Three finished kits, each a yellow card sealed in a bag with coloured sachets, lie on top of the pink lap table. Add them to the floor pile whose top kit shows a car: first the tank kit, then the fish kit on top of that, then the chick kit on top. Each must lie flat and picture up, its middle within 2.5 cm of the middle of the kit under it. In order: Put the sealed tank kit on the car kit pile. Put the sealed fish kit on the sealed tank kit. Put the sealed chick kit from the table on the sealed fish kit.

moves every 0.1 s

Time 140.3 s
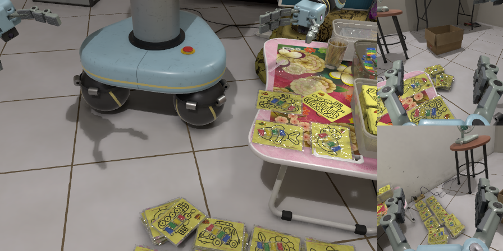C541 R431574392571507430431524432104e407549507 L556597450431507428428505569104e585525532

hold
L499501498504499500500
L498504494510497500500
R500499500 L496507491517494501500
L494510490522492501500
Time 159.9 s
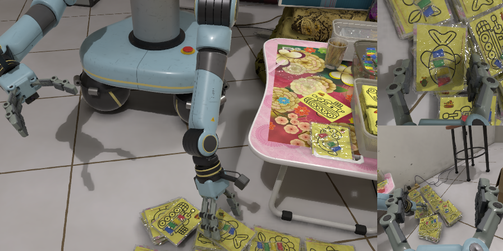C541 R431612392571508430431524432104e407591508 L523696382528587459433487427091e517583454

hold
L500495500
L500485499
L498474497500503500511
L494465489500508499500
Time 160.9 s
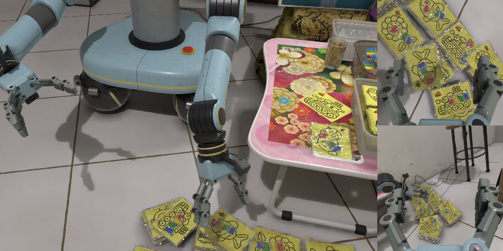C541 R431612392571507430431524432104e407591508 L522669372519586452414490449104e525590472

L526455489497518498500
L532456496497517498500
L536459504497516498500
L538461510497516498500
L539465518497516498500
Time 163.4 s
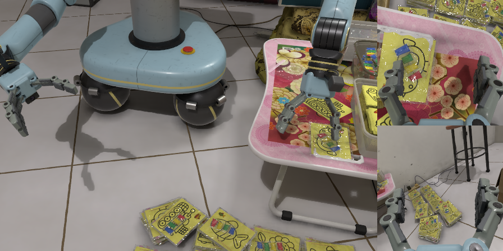C541 R431611392571507430431524432104e407591508 L569640405486587453401490511104e600547495

L478504506
L476504507
L476504508
L479502507
L490495505501500503500
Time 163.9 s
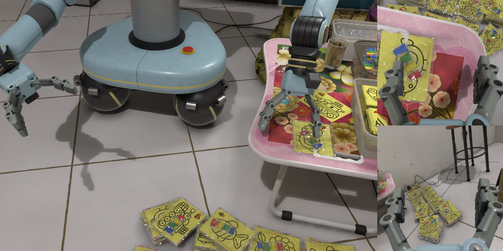C541 R431612392571507430431524432104e407591508 L558640408486587453401490511104e595554500

L503488503501502503500
L522488502500504500500
R500499500 L536494503499506498500
L538499503499505497500
L530499502500504498500
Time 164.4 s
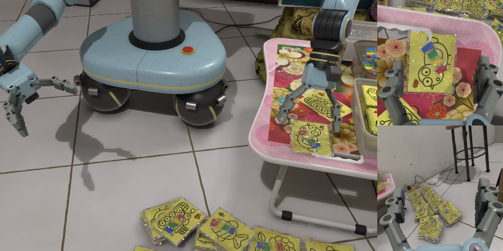C541 R431612392571507430431524432104e407591508 L570637409484587453402492517104e604536492

L516500501500502499500
L506500501
hold
hold
hold
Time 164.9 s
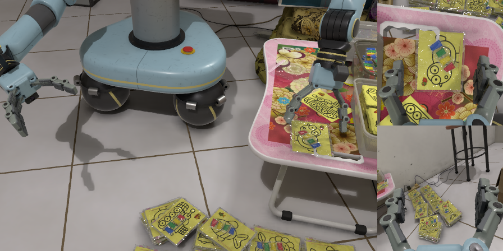C541 R431612392571508430431524432104e407591508 L574637410484587454402493519104e606532490

L501504500500501500500
L501509499501501502500
L501511499500501502500
L500510500
L500506501
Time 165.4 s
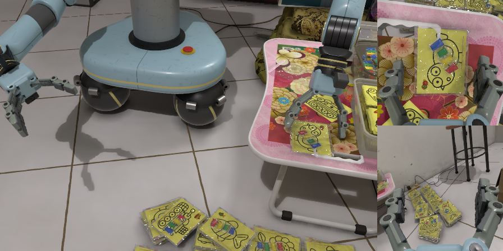C541 R431612392571508430431524432104e407591508 L574641409482587454403491521104e603539494

hold
hold
L500500500500500500460
hold
hold
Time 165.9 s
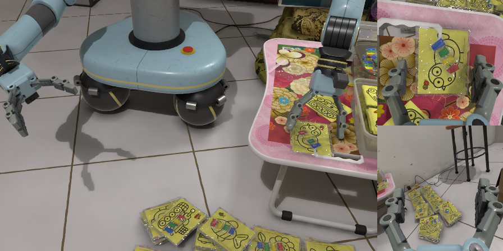C541 R431611392571507430431524432104e407591508 L575641409483587454402492520097e603540494

hold
hold
R500500500
L497501500
L497497500
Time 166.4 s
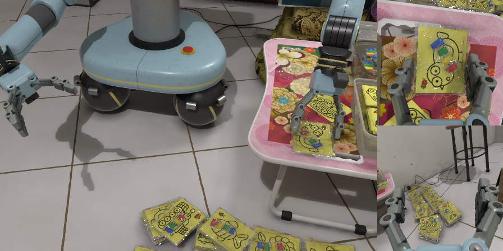C541 R431612392571507430431524432104e407591508 L575641409484587454402493520081e603540494

L497493500
L498493500
R500499500
hold
hold
hold
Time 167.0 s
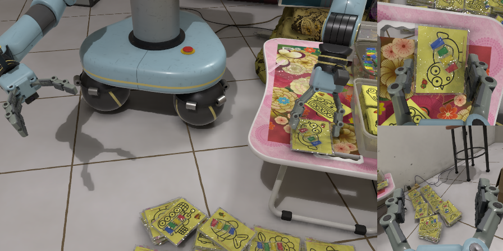C541 R431612392571507430431524432104e407591508 L574639409482587454403491520081e604536492

L491494495
L480488489
L467485482501496500500
L460487478501492500500
L456491473500488501500
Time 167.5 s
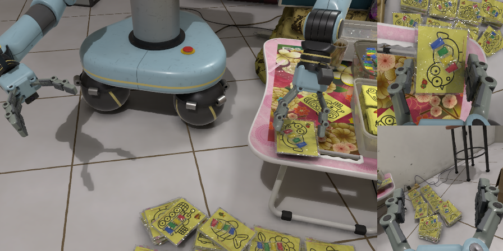C541 R431612392571508430431524432104e407591508 L561634402486588454401491513081e600546493

L455494471499485501500
L455496469499483502500
L455497469499481502500
L458500471499481502500
L460505474499481502500
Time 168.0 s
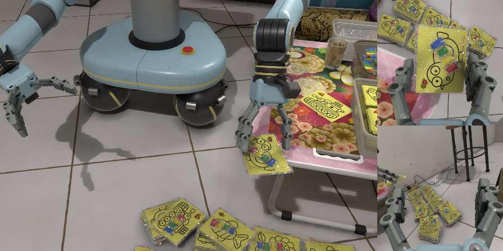C541 R431612392571508430431524432104e407591508 L541632388496587451402488486081e570579491

L464512477499481502500
L465519480500480502500
L467528484500480501500
L469536488500481500500
L474545493500483499500
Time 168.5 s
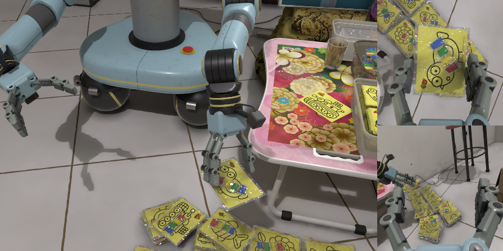C541 R431612392571508430431524432104e407591508 L522646377512587452414485451081e536591483

L479550496500485498500
L488553501500487498500
L496554505500488498500
L507555509500489498500
L513554511500490499500
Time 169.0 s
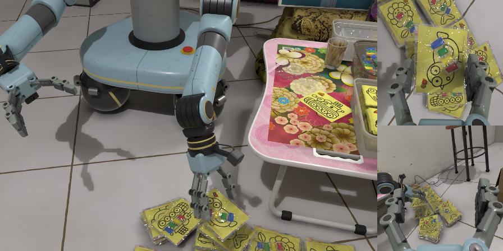C541 R431612392571508430431524432104e407591508 L517669377524587457426488434081e520590474

L519550514500491500500
L520544514500492500500
L516538511501495500500
L509531506
L504522503500499500500
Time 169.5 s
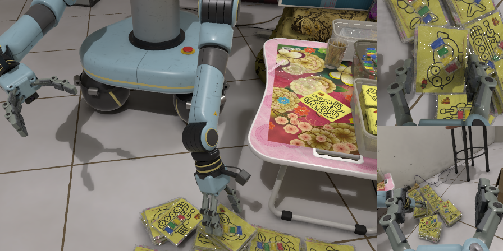C541 R431612392571508430431524432104e407591508 L524690382529587460433489427081e519587462

L502515502
hold
L500503501
hold
hold
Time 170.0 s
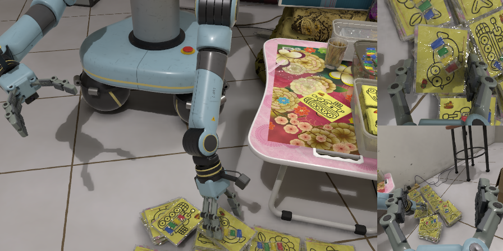C541 R431612392571508430431524432104e407591508 L524695382529587460433488426081e517583455

hold
L500499500500500500512
hold
hold
hold
hold
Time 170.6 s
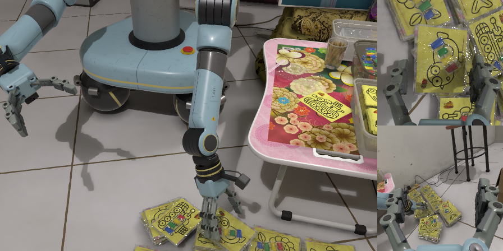C541 R431612392571508430431524432104e407591508 L524695382529587460433488426093e517583455

hold
L501495499
L500486499
L497476504500501501511
L493468511
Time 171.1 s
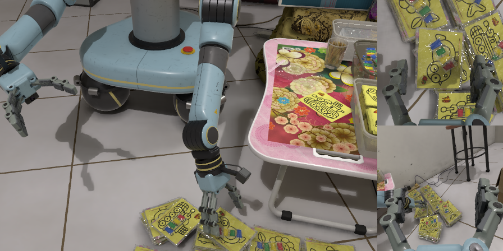C541 R431612392571507430431524432104e407591508 L523688383528587460433488427100e520587464

L489466518
L485467523
L485473524
L488479521
L493487513
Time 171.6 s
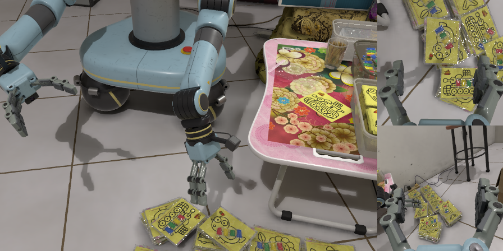C541 R431612392571507430431524432104e407591508 L518675393528587460433488427104e520592486

L496494506
hold
hold
hold
hold
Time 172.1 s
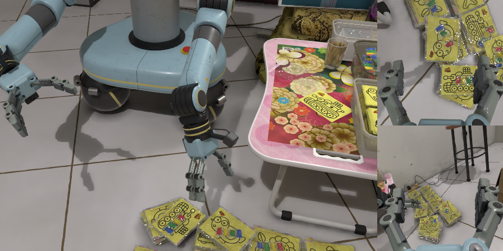C541 R431612392571507430431524432104e407591508 L517673394529587460433488427104e519592488

hold
hold
hold
hold
hold
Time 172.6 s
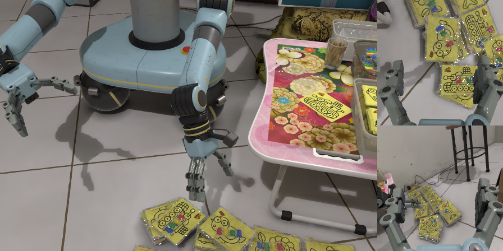C541 R431612392571507430431524432104e407591508 L517673394529587460433488427104e519592488

done
